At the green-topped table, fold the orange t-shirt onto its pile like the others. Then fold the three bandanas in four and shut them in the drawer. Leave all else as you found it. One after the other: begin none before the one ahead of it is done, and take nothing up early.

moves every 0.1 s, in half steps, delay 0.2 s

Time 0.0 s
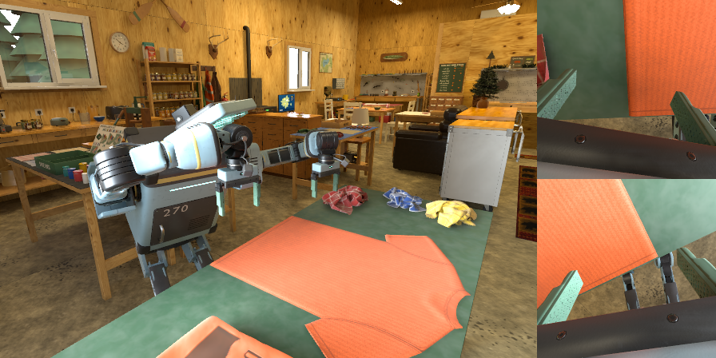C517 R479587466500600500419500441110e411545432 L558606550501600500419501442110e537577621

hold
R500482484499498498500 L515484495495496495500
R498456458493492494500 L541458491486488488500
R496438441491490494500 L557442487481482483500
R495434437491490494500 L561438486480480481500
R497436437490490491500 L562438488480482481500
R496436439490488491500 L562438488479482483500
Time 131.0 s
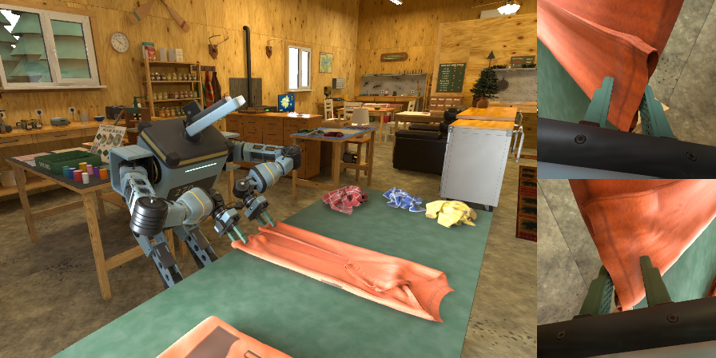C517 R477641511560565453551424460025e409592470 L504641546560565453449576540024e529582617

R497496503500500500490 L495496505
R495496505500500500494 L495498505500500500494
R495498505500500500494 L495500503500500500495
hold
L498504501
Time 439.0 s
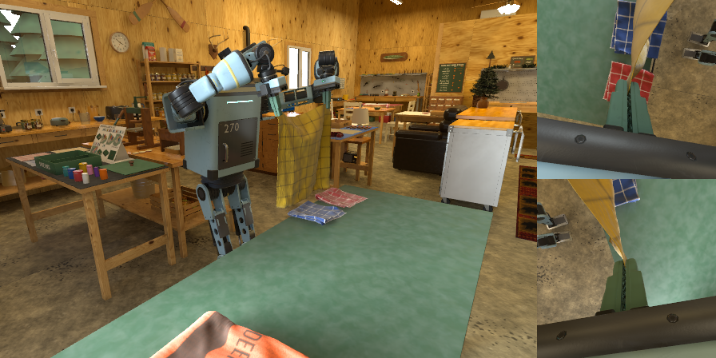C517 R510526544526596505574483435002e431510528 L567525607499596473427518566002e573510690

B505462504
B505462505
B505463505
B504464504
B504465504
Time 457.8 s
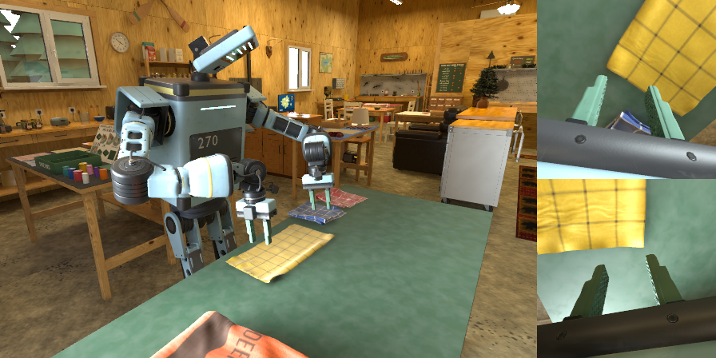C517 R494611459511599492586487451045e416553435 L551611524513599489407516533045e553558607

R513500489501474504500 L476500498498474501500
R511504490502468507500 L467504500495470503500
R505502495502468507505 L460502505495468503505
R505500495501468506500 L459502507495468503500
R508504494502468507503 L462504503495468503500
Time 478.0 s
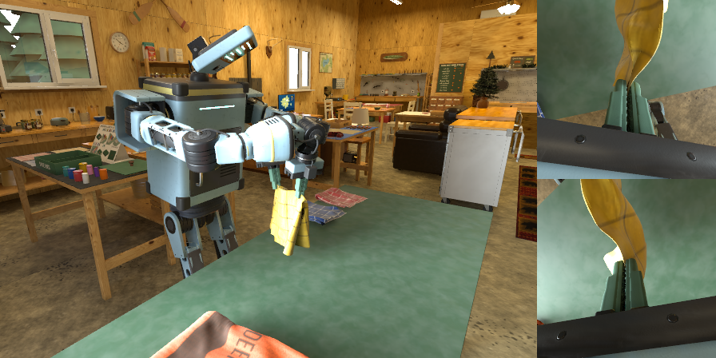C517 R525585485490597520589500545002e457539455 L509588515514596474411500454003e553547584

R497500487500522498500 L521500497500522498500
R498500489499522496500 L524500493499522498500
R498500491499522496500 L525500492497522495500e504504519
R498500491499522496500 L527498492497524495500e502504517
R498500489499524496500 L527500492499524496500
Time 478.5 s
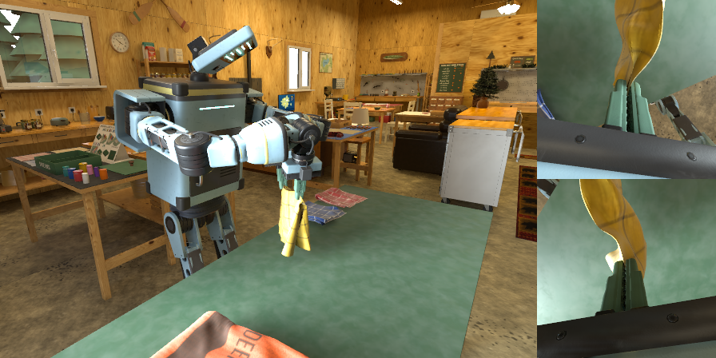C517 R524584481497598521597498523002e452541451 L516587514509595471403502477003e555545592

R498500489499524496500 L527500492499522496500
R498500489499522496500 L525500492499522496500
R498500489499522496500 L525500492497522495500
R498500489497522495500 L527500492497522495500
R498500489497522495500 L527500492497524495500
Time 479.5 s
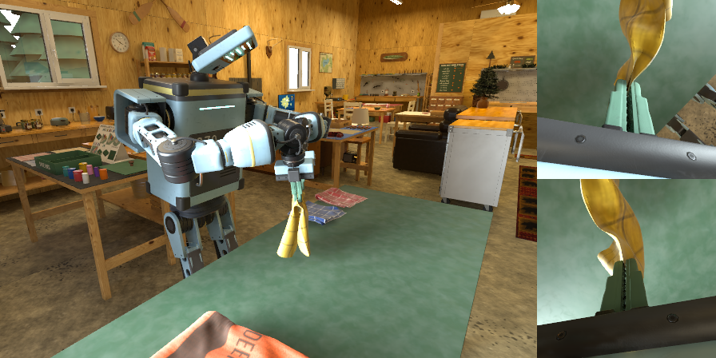C517 R523585475515598516597489479002e443543445 L531587508503594465403511520003e557543599

R512502486501524488500 L539500474501526488500
R512500486501524488500 L539498474499524487500
R512498486500526490500 L540498472498524489500
R511500488500526490500 L539500474500524490500
R511500488500524490500 L539500474501524488500
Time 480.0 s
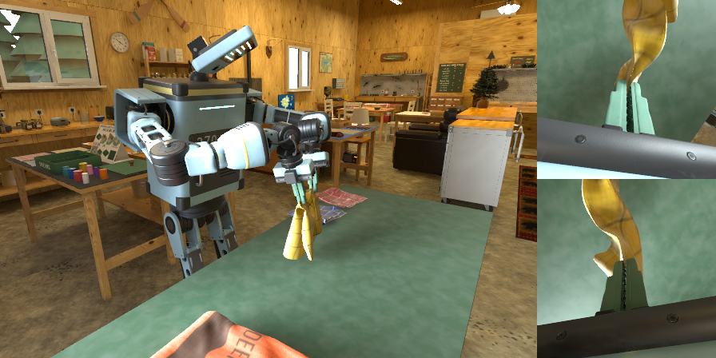C517 R526584472527596512589480460002e440544443 L541587502505593464411520540003e557541596

R510500486500524490500 L539500474499524487500
R510500486500522490500 L537498476498524489500
R506500491500514492500 L522498485499514494500
hold
L500500500
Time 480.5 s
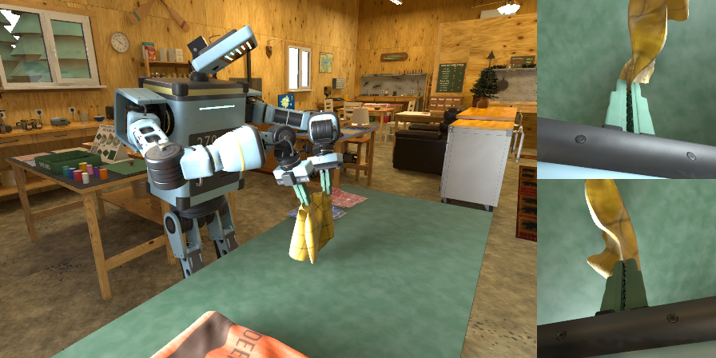C517 R529584468537593505576472441002e437546442 L551587495506593464424528558003e557540592

hold
hold
L500500500500502500500
hold
R502498500
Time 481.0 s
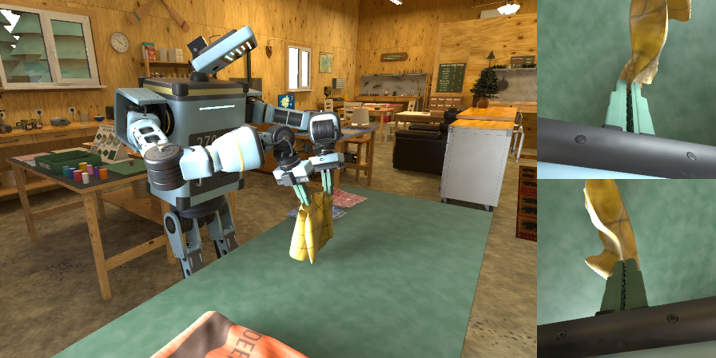C517 R529584468538592504575472441002e437547442 L551587495506593463424528559003e557540591

hold
hold
hold
hold
hold
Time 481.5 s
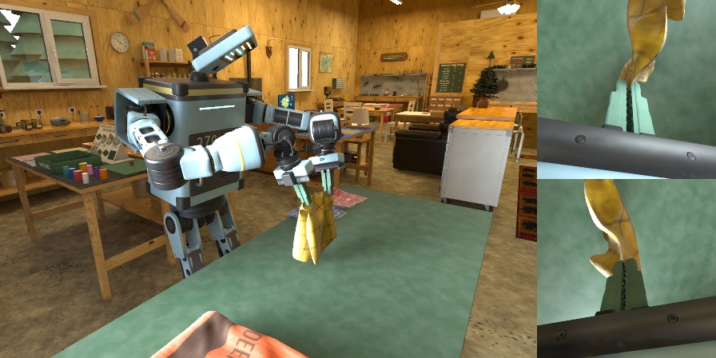C517 R529584468538592504575472441002e437547442 L551587495506593463425528559003e557540591

B498501500
B491506501
B481513502
B470521502
L498496510 B461526503
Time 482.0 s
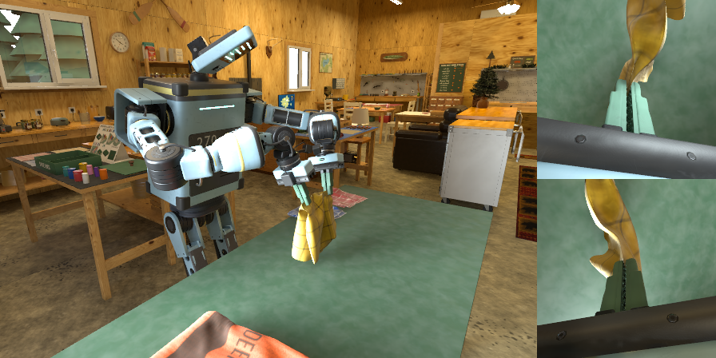C517 R529585470538592505576472441002e436547443 L551587497506593464424528559003e556540593

B455530503
B452532504
B452532504
B455531504
B460528503
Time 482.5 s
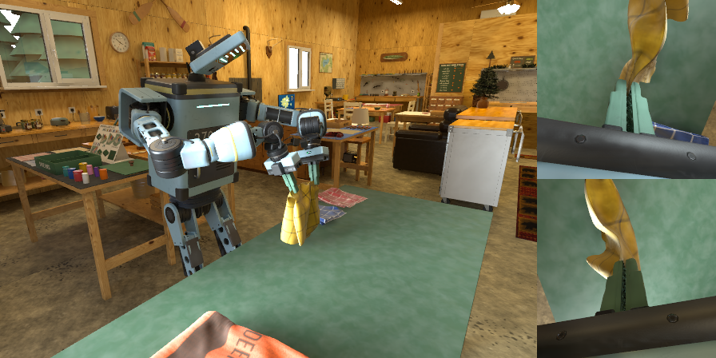C517 R522584499538592505576472442002e430547468 L543587526506593463424528558003e548540619

R501502496 B467523502
B475516502
B486509501
hold
hold
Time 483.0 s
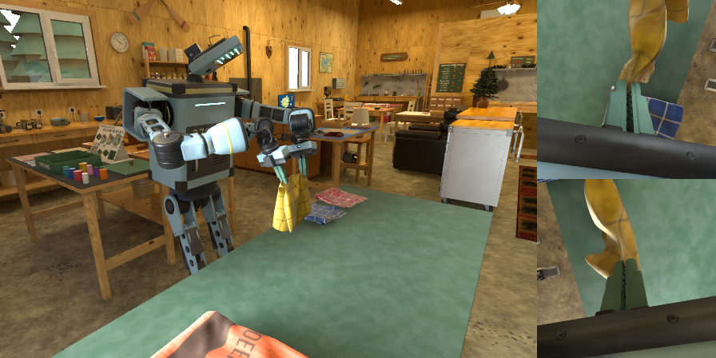C517 R516584522538592505577471443002e424547492 L537587550507593463423528557003e540540644

hold
hold
hold
hold
hold
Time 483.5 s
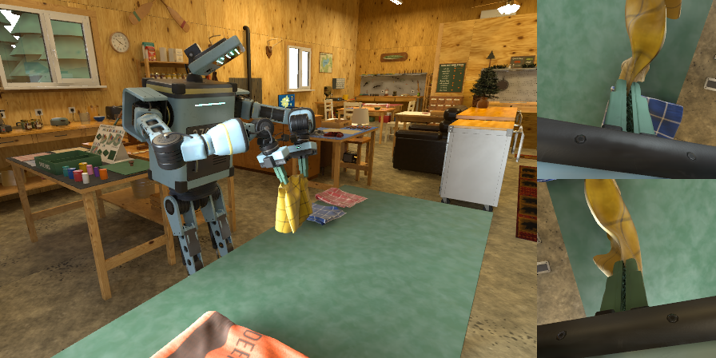C517 R516584521538592505577472442002e424547493 L537587549507593464423528557003e540540645

hold
hold
hold
hold
hold
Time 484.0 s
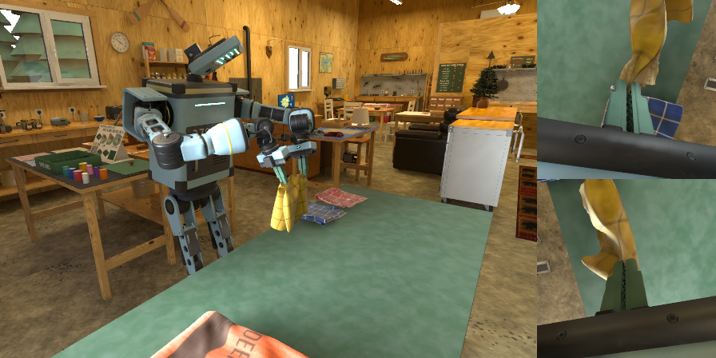C517 R516584521538592505577472443002e424547493 L537587549507593463423528557003e540540645

hold
hold
R513496487499500498500 L514496485499500498500
R527498472497502495500 L528498470497502495500
R531502464495502495500 L533502465495502495500
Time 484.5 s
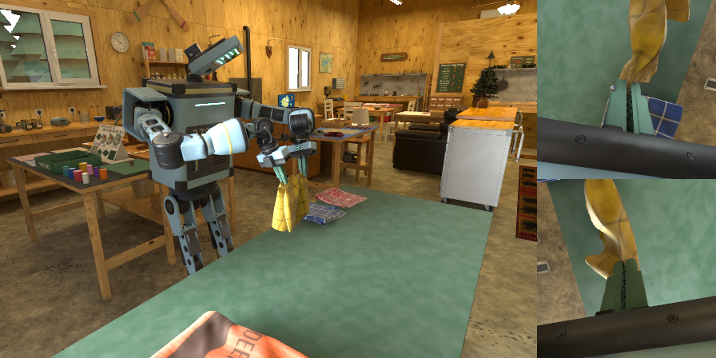C517 R517584520538592505577471443002e424546493 L538587548507593463423529557003e540540644

R531508464495502497500 L533508465495502495500
R531506466497502495500 L533506465
R530506468497502495500 L533506467497500495500
R531506466495502495500 L533506465495500495500
R531506466 L531506464495502495500
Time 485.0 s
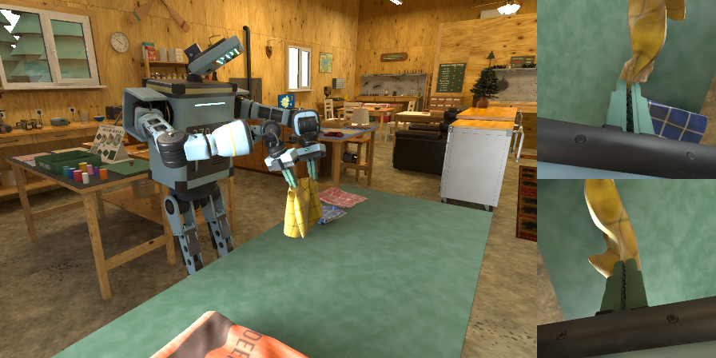C517 R524585512542591502575467442002e427546495 L546588539510591461425533557003e538540638

R530506468497500497500 L533506467497502495500
R528508470495502495500 L530508470497502495500
R513522487495502495500 L512522484495500495500
R495536503495500495500 L496536501495500495500
R486542509496500493500 L487542509495500495500e504518519
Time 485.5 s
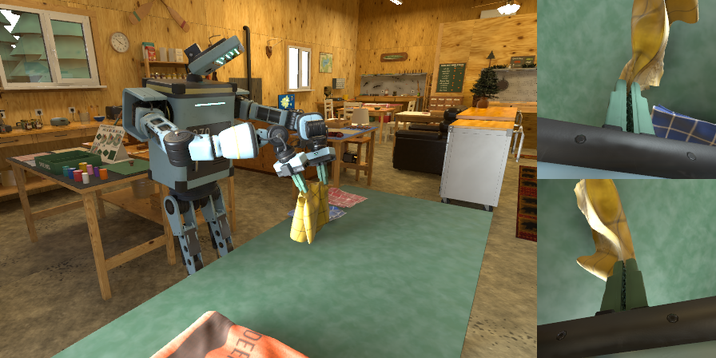C517 R532588503545589498573462443002e431546498 L554590530513589457427538557003e535541630

R483540512496500493500 L485540513495500495500
R477536519497500495500 L477536519495500495500
R469532525497500495500 L468532523495500495500
R465528527495500495500e466516486 L467526527495500495500
R465524527497500495500 L467524527497500495500
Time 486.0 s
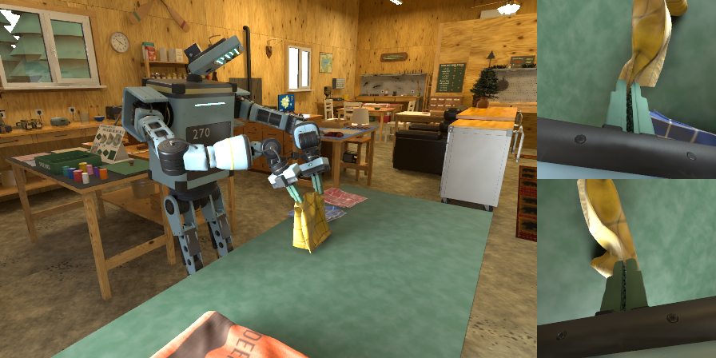C517 R528598507550587494571456445002e426553496 L550601534518587453429544555003e536547635

R480514516 L480516516
R493506504
R500502500 L500500500500502500500
L500500500
R500500500498500500500
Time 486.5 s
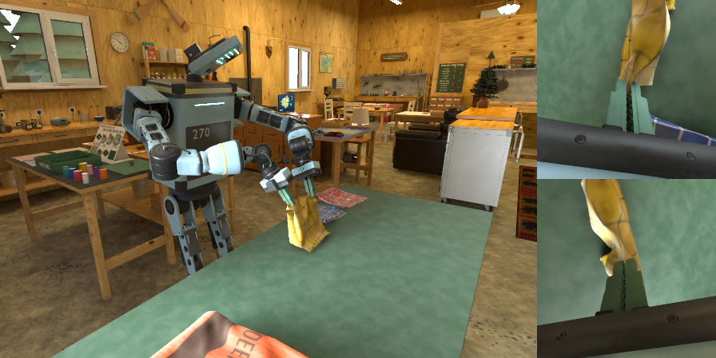C517 R522602511552585493569453446002e420556494 L544605538520585451431547554003e536550641

hold
hold
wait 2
L500502498
L500504498
hold
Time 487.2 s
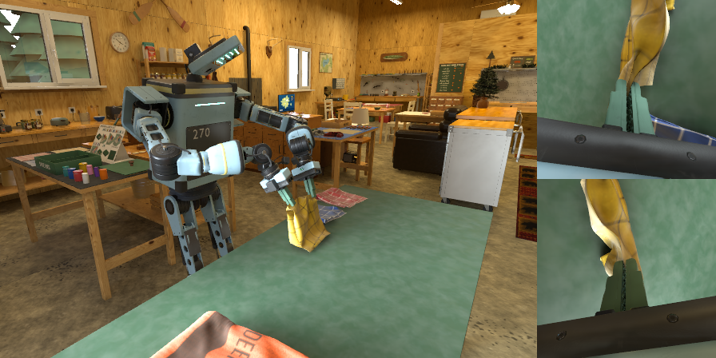C517 R522602511552585492569452446002e420556494 L544605538520585451431547554003e536550641

hold
hold
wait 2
R500502502 L500502502
R490512508500500498500 L491510510499500498500
R478524513499500498500 L483522519
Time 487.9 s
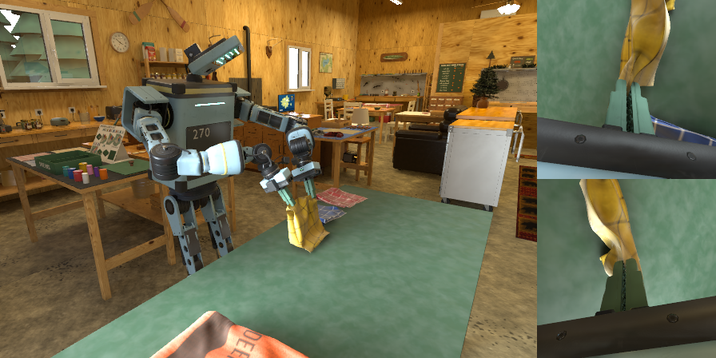C517 R522603511552585492569452446002e420556494 L544606538520585451431547554003e536550641

R473530516497500495500 L478526522497498497500
R473528516 L479526520497498495500
R474528514499500498500 L479526520497500495500
R476528515497500497500 L476528521
R473530518495502495500 L476528521497500495500
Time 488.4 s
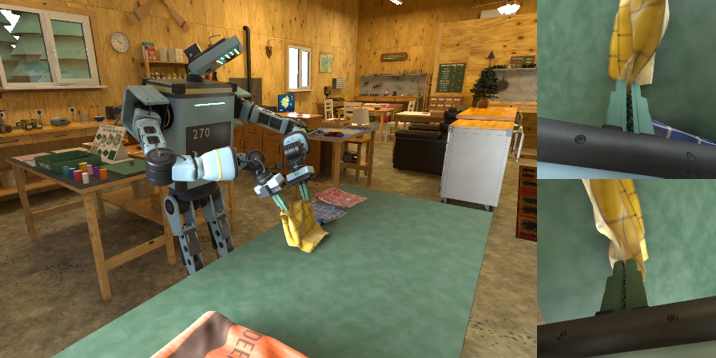C517 R516609515554583491568450447002e415560493 L539611543523583450432551553003e536554645

R472530522493502494500 L474528521496498491500
R472528524491502494500 L470526522495498488500
R472528522492502492500 L472526522497498489500
R470530522492502492500 L474528523496498491500
R470530522491502494500 L472528522496498491500e490522514
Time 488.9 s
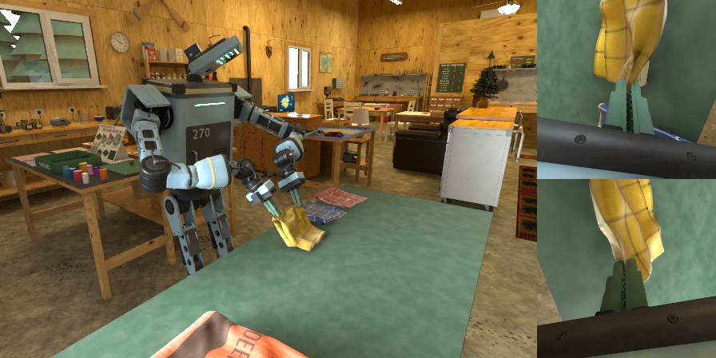C517 R508618521559579484564442450002e407568495 L532620549530579447436558550003e534562651

R472528522491502494500 L470528522497498489500
R472528522491502494500 L473526520497498489500
R473528520493502494500 L473526518494498490500
R474528521494502492500 L477524519494500492500
R475528519494500492500 L477524519496500493500
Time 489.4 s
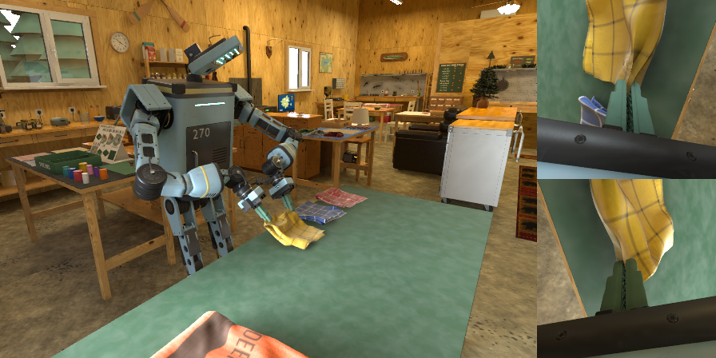C517 R501625527563575478560435453002e403574497 L525626554537575445440565547003e531567654

R477528519496500493500e481518510 L477524519496500493500
R477526517496500493500 L475524519494500492500
R475528519494500492500 L477524519494500492500
R475528519494500492500 L477524519494500492500
R477526517496500493500 L477524517496500493500
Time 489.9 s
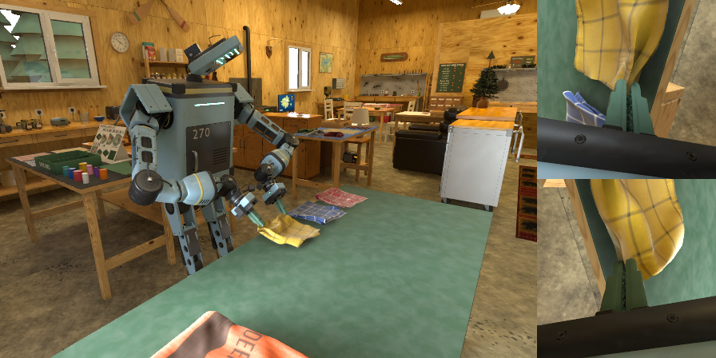C517 R494633532568569474555429456002e397580500 L518633560542569441444571543003e527574659

R487516511497500495500 L485514511
R495504503 L495504503498500500500
hold
hold
hold
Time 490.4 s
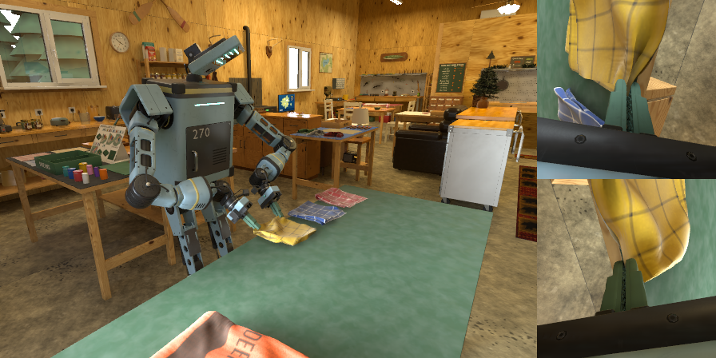C517 R490637535570565472552425459002e393584504 L514637563545565439447574541003e523579661

hold
hold
R498500500 L500498500
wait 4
R500500502500500502540 L498502501500500500540
R497502503500500502540 L497504503500500500540
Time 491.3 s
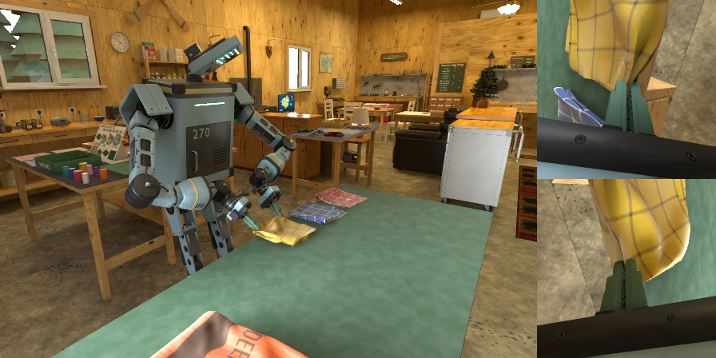C517 R490637535570565472552425459002e393584503 L514637563545565439447574541003e523579662

R498502501500500500540 L497504503500500500534
R495500503 L495500503
R487496511 L485496511502500500500
R474494521501500502500 L474494521e502498507
R468492523 L469492525501500502500
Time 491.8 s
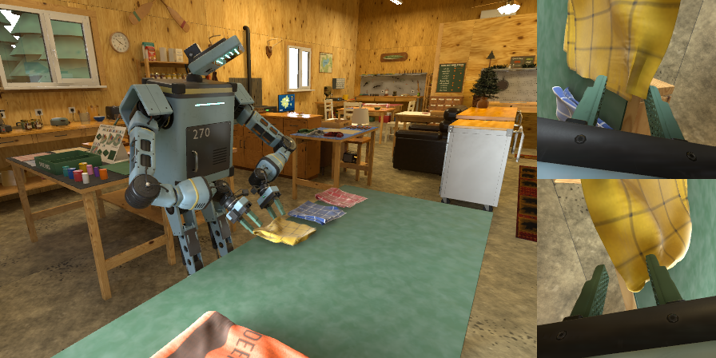C517 R489637536570566472553426459044e393584504 L513637564545565439447574541045e523579662

R467490525501500502500 L467492525501500502500
R469492525501500502500 L468492523501500502500
R472494522501500502500e492500500 L470494522501500502500
R483496512 L482496514
hold
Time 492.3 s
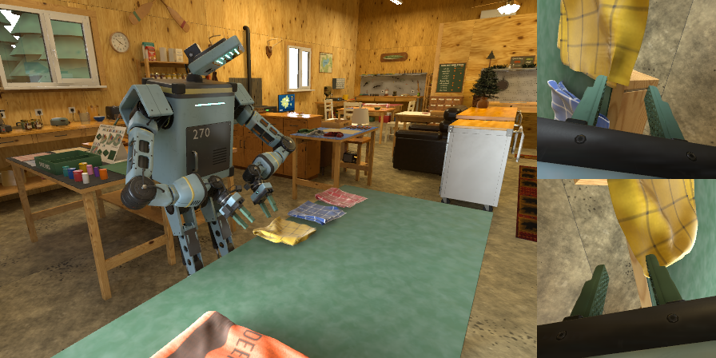C517 R480635543568568473555428458044e389586504 L505635570543567440446573542045e523580665

hold
R500500500
hold
B496503500
B490508500
B482515500
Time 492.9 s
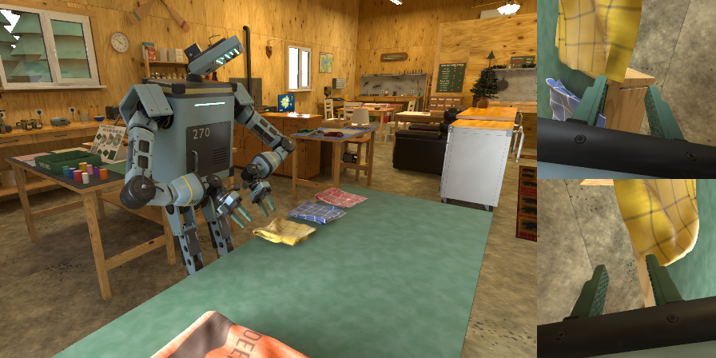C517 R479634544568568473555428458044e388585504 L503635572543568440445572542045e522580666

L499498506500500500500 B475521500
B469525499
B464529499
B461532500
B459534500
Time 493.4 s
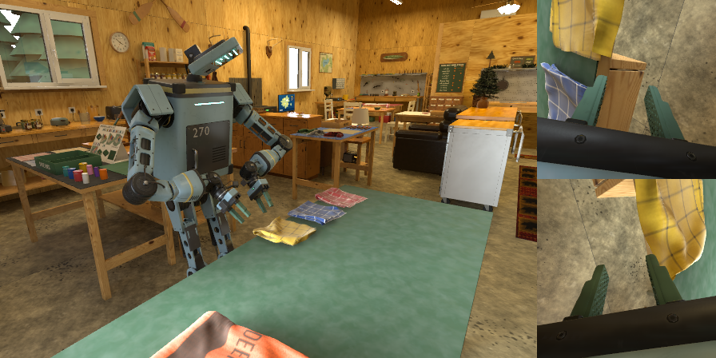C517 R476635557568568473555428457044e385585518 L500635585543568440445572543045e519580679

B458535499
L500500500 B458535499
B459533500
B462531500
B467528500
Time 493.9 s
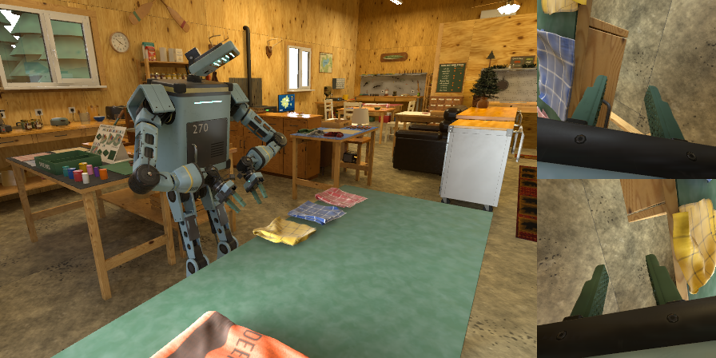C517 R469634586568568473555428457044e379585546 L494634613543568440445572543045e513580707

B472523499
B478518499
B485512500
B492506500
hold
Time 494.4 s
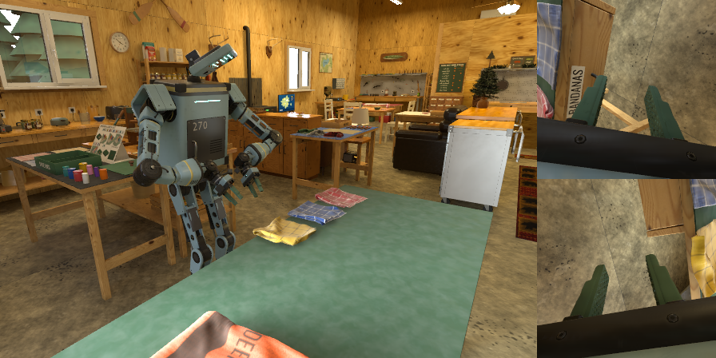C517 R464634608568568472554428457044e374585569 L488634635543568440446572543045e508580729

hold
hold
hold
hold
hold
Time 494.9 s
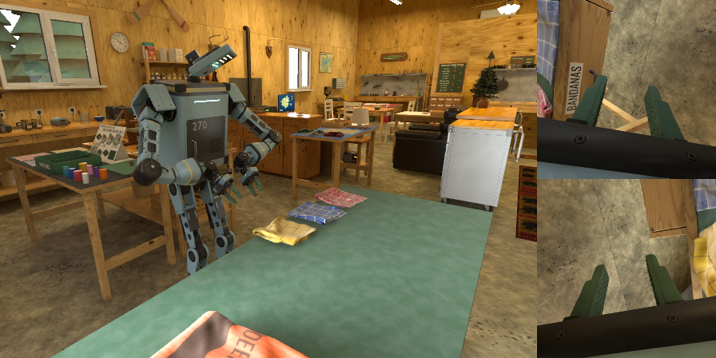C517 R464635609568568473554428457044e373585571 L488634637543568440446572543045e507580731

hold
hold
R498508501e492514506 L498508501e494516507
R495524505501500502500e483536512 L495524503501500502500e484540515
R493538504503500503500e480556516 L492538506503500503500e483560519
R498540501502500500500e482566514 L497542503e483572519
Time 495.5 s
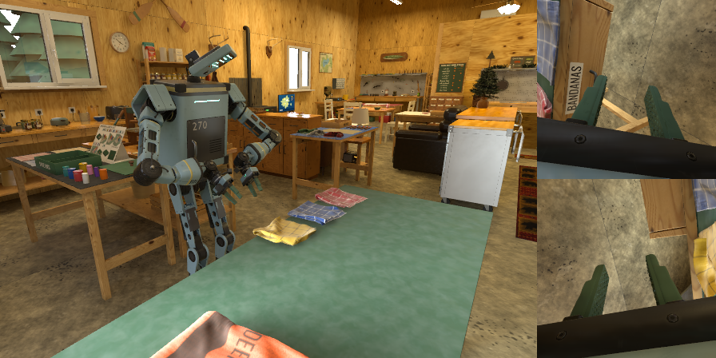C517 R463636610568568473555428457044e371589572 L487636638542568440445572543045e506584733

R500546500500500500500e484570517 L500546500500500500500e481576518
R502550500e483570521 L500552500e479574518
R502544500e486564515 L500544498e485566513
R500538498e489560510 L500538498e487562509
R503534497e491556510 L502534499e489560510
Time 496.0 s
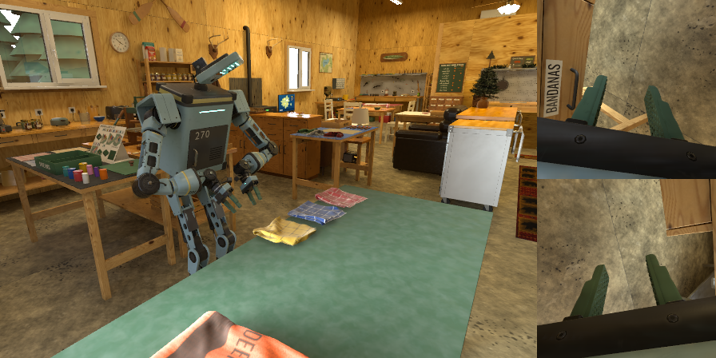C517 R462648611567570474556430456044e367604576 L486649639541570442444570544045e501600737

R502538499e491556512 L502538500e487558509
R500538500e491556512 L502538499e487556509
R500534500e491554510 L502536499498500500500e488556507
R502534499499500498500e493554513 L500536498e488554507
R503538497e493552513 L500538498e486554507
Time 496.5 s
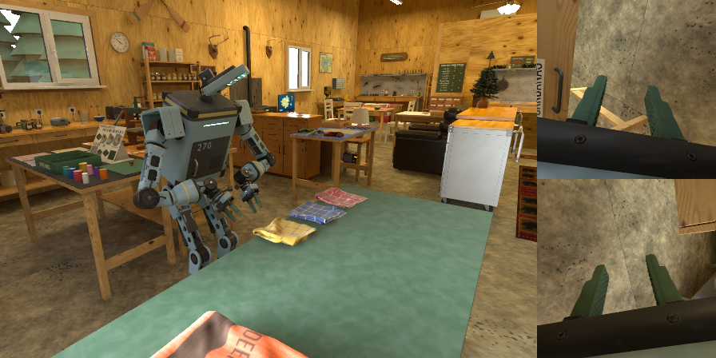C517 R462660611567570474556430456044e364619579 L487660638541570441444570544045e498617739

R502538499e490550514 L502536499499500498500e484552506
R502538499e492548515 L502536499e484550506
R500538498e492548515 L500538498e485550505
R500538500e490548514 L500538498e484550506
R502536499499500498500e492546517 L500538498e482548506
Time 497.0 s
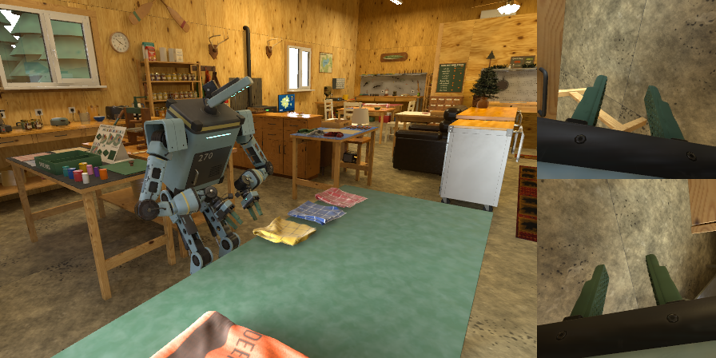C517 R463670610567569474556429457044e362634583 L487670638542569441445571544045e494631741

R502536499e492544517 L502536499e480546507
R500538498e489544518 L502538500e480546507
R500536500e489546520 L502536500e478546507
R502528499e491546520 L502528499499498498500e476546507
R502518499e490532522 L500518498e476534507
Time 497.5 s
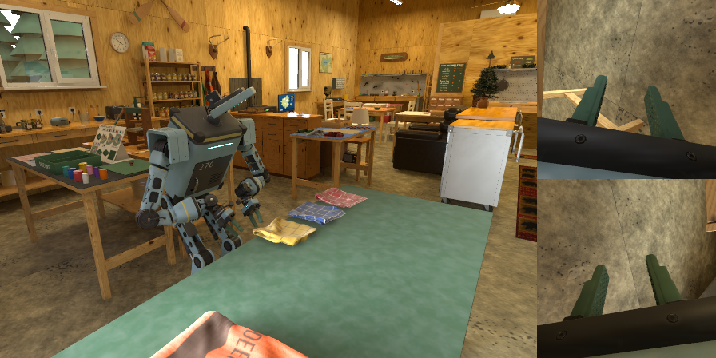C517 R463680610568568473555428457044e359646587 L487680638542569440445571544045e489645743

R500508498498502500500e491514520 Le478516505
Re495502511
R500502502500500500500 L500502500
R500502500
R500502500
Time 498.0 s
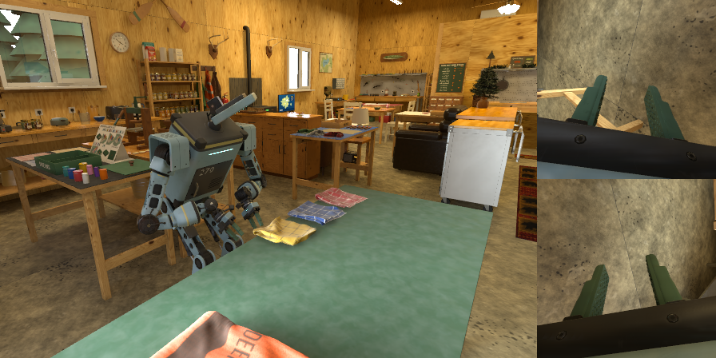C517 R464684610568568472554428457044e357653592 L488684637543568440445572543045e484652744

R500500498 L504500501
R504480474 L525492498499498498500
R507456446498500500500 L551484492498496493500
R510444432 L564480491498496489500
R511444431499502498503 L566478491498496489500
R510444432 L566478491498494491500
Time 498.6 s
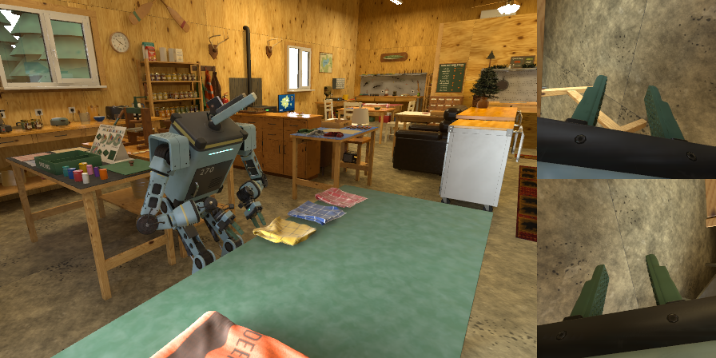C517 R464679604568567472554427458044e357651587 L493682637546566440447574541045e486651744

R510444432498500500500 L566480491498494491500
R512444433498500500500 L566480491498494491500
R511444431 L566478491498494489500
R510444432499500498500 L564478491497494489500
R510442432497502497500 L564478491496494491500
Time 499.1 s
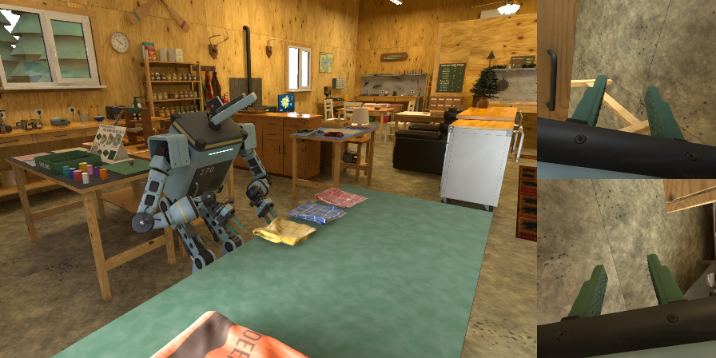C517 R467664585569566471553426458047e360645573 L512676634554561442452579537045e494649742

R510442432 L563478493498494491500
R512444431498500500503 L565478493498494491500
R512446431498500500500 L566478491498494491500
R510444432 L566478491498496489500
R510444432498500500500 L563478493498496489500
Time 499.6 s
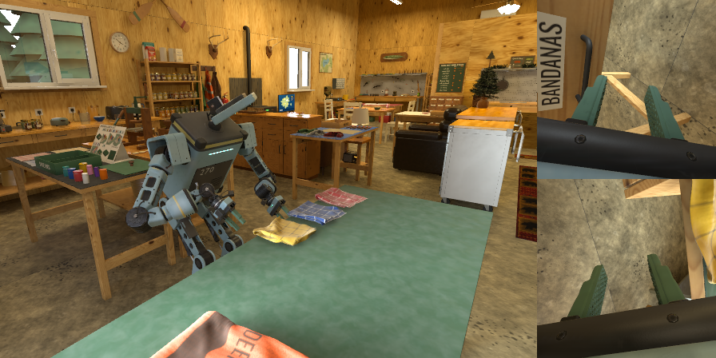C517 R470647566570565469552425459050e362635560 L529670632563554444457584533045e500646739

R510446434497502497500 L562478492498494491500e526488488
R506464458 L538486495497496495500
L513496499
L500500500
R500502500
